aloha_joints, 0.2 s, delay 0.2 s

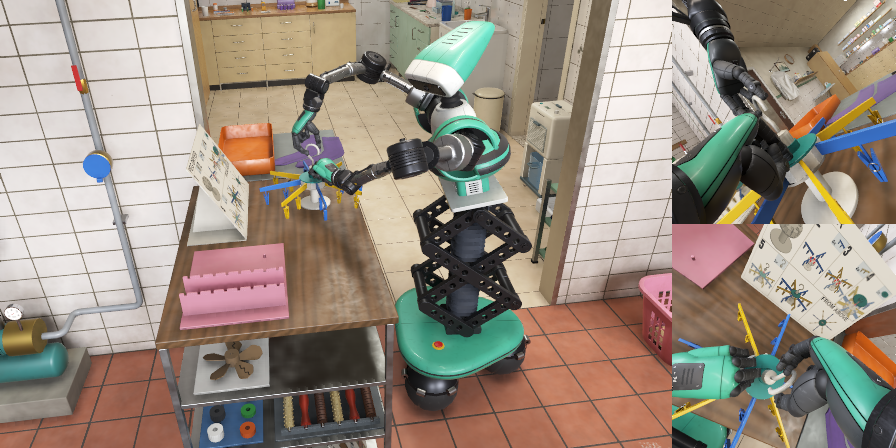R joints 130 21 -104 83 103 -81 54, 535 -14 213, -35 -4 -94, 93 9 -35, 28, tips 8 24 124, 24 68 125, 8 68 125, -10 41 63, -21 39 57. L joints -54 131 42 123 120 29 -26, 514 9 114, 44 -57 -69, -42 55 -72, 0, tips 21 -44 80, 18 -46 124, 6 -44 74, -10 -40 66, -22 -39 60. Torso joints 189. Base. Camera 426 1740 907, 2 -87 -49, -100 0 -4
[-0.938, 2.287, 0.730, 2.141, 2.095, 0.512, -0.453, 0.00, 0.021, -0.044, 0.080, 0.018, -0.046, 0.124, 0.006, -0.044, 0.074, -0.010, -0.040, 0.066, -0.022, -0.039, 0.060, 2.269, 0.368, -1.810, 1.451, 1.806, -1.415, 0.945, 0.30, 0.008, 0.024, 0.124, 0.024, 0.068, 0.125, 0.008, 0.068, 0.125, -0.010, 0.041, 0.063, -0.021, 0.039, 0.057, 0.189, 0.000, 0.000, 0.000]

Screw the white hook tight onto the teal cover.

[-0.951, 2.298, 0.727, 2.132, 2.096, 0.512, -0.453, 0.00, 0.021, -0.044, 0.080, 0.020, -0.034, 0.118, 0.006, -0.043, 0.074, -0.010, -0.040, 0.066, -0.022, -0.039, 0.060, 2.258, 0.373, -1.798, 1.444, 1.804, -1.411, 0.882, 0.26, 0.015, 0.026, 0.124, 0.024, 0.067, 0.125, 0.006, 0.067, 0.124, -0.010, 0.040, 0.065, -0.021, 0.039, 0.058, 0.189, 0.000, 0.000, 0.000]
